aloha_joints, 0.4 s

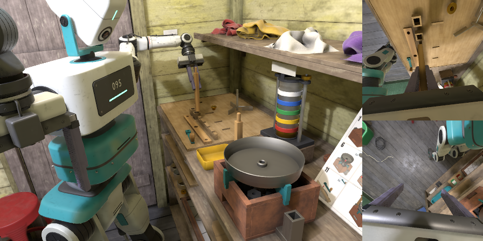R joints 42 112 -9 125 -55 107 -130, 240 -399 1137, 0 0 -100, 34 94 0, 128. L joints 70 122 -76 83 136 -90 -95, 225 586 1035, 32 -49 -81, 84 55 0, 19. Torso joints 376. Base. Camera 557 -632 1403, -30 87 -40, 95 30 -7
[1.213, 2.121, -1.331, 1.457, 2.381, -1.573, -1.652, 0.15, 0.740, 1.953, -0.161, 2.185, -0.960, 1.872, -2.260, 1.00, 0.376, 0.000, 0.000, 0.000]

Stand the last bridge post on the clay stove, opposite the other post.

[1.203, 2.155, -1.195, 1.779, 2.394, -1.446, -1.359, 0.07, 0.740, 1.953, -0.162, 2.185, -0.960, 1.871, -2.261, 1.00, 0.376, 0.000, 0.000, 0.000]
